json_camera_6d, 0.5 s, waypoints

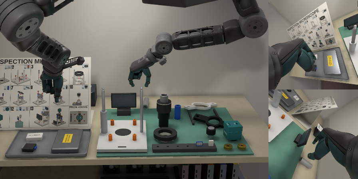R 23 -24 1682, 4 80 60, -100 -2 9, 27, tips 15 18 125, 16 76 126, 6 43 74, -10 40 66. L -274 35 1355, 1 94 35, 43 31 -85, 0, tips 21 -44 80, 17 -48 125, 6 -43 75, -10 -40 66. Base. Camera 701, -1 -94 -35
{"right": {"position": [0.023, -0.024, 1.682], "rotation": [-0.082, 0.598, -0.797, -0.996, -0.017, 0.090], "gripper": 0.027, "thumb": [0.015, 0.018, 0.125], "index": [0.016, 0.076, 0.126], "middle": [0.006, 0.043, 0.074], "ring": [-0.010, 0.040, 0.066]}, "left": {"position": [-0.274, 0.035, 1.355], "rotation": [0.904, -0.154, 0.399, 0.428, 0.313, -0.848], "gripper": 0.000, "thumb": [0.021, -0.044, 0.080], "index": [0.017, -0.048, 0.125], "middle": [0.006, -0.043, 0.075], "ring": [-0.010, -0.040, 0.066]}, "base": [0.000, 0.000, 0.000]}

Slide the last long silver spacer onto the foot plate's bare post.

{"right": {"position": [0.050, 0.045, 1.765], "rotation": [-0.096, 0.815, -0.571, -0.993, -0.039, 0.112], "gripper": 0.026, "thumb": [0.015, 0.018, 0.125], "index": [0.016, 0.076, 0.126], "middle": [0.006, 0.043, 0.074], "ring": [-0.010, 0.040, 0.066]}, "left": {"position": [-0.274, 0.035, 1.355], "rotation": [0.904, -0.154, 0.399, 0.427, 0.314, -0.848], "gripper": 0.000, "thumb": [0.021, -0.044, 0.080], "index": [0.017, -0.048, 0.125], "middle": [0.006, -0.043, 0.075], "ring": [-0.010, -0.040, 0.066]}, "base": [0.000, 0.000, 0.000]}
